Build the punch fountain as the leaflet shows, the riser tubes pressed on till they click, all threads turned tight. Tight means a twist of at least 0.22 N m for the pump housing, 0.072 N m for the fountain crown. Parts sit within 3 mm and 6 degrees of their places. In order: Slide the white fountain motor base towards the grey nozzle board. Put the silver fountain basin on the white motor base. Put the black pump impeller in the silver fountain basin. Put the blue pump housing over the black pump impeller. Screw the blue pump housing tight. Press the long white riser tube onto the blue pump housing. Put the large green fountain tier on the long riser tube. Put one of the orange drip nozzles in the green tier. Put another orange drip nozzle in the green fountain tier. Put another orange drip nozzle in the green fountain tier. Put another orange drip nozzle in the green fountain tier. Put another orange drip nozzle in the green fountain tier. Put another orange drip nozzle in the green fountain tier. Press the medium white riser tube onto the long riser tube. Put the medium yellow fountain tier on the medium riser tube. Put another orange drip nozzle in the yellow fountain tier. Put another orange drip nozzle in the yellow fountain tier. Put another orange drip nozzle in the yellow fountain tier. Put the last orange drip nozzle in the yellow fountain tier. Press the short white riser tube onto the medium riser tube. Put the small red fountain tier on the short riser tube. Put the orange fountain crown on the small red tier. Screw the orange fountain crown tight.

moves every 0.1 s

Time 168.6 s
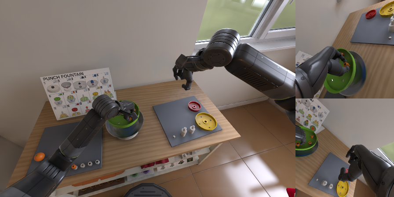C546 R538581352499600500466500594025t516519606i516575608m506544575r490541566l479539559e613560297 L479629343500600500461500408004t515466625i515439625m506455563r490457556l478459551e418618275 E500546

L500505499
L500505499
L499505499
L499503499
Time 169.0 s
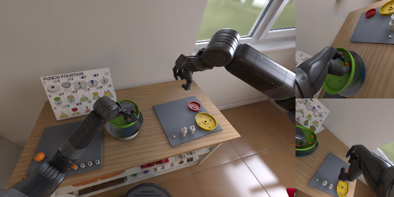C546 R538581352499600500466500594025t516519606i516575608m506544575r490541566l479539559e613560297 L479632343500600500461500408004t515466625i515439625m506455563r490457556l478459551e418619273 E500546

hold
L500500499
hold
hold
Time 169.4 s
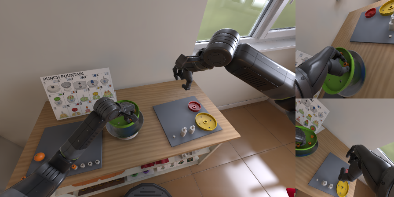C546 R538581352499600500466500594025t516519606i516575608m506544575r490541566l479539559e613560297 L479632343500600500461500408004t515466625i515439625m506455563r490457556l478459551e418619273 E500546

Lt501495499i501505499
Lt500499500i500501500
Lt500501500i500499500
Lt500501500i500498500
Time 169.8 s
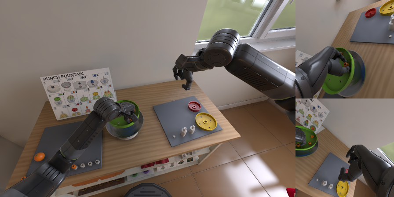C546 R538581352499600500466500594025t516519606i516575608m506544575r490541566l479539559e613560297 L479632343500600500461500408006t515467625i515437626m506455563r490457556l478459551e418619273 E500546

Lt500502500i500498500
Lt500503500i500497500
hold
Lt500503500i499500500m500500502r500501502l500501501
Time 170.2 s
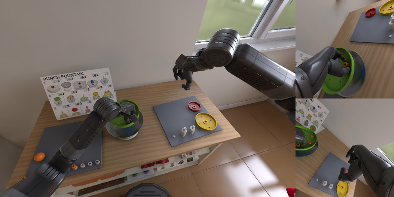C546 R538581352499600500466500594025t516519606i516575608m506544575r490541566l479539559e613560297 L479632343500600500461500408010t515470625i515434626m506455563r490457556l478459551e418619273 E500546

Lm500502507r500502506l500502505
Li500501500m500501508r500502504l500501504
L499494499m500500505r500503504l500500504
L497484498m500500502r500501505l501501504
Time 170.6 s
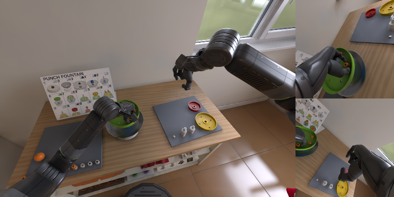C546 R538581352499600500466500594025t516519606i516575608m506544575r490541566l479539559e613560297 L479631343500600500461500408011t515471625i515435626m507456570r490460561l478460556e418619273 E500546

L488478497500499500500t500502500i500498500m500500502l501501504
L472479494500498500500
L457485490500497500500m500500502r500500502
L448492485500496500500m500500502r500500501
